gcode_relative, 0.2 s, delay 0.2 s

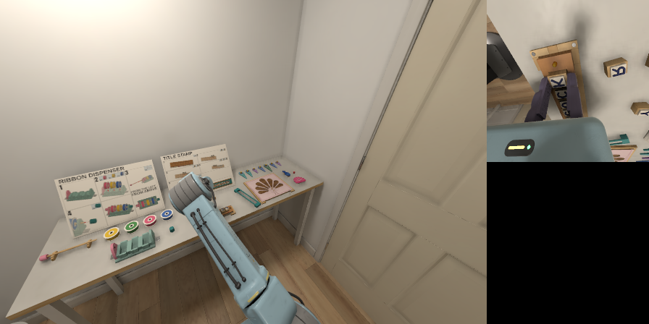R 668 50 37, 0 17 -98, 100 0 -1, 26. Camera 20 142 729, 76 -41 -50, -47 -88 0

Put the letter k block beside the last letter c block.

G91 G1 X0.9 Y-0.2 Z0.6 A0.0 B0.0 C0.0 S36.1
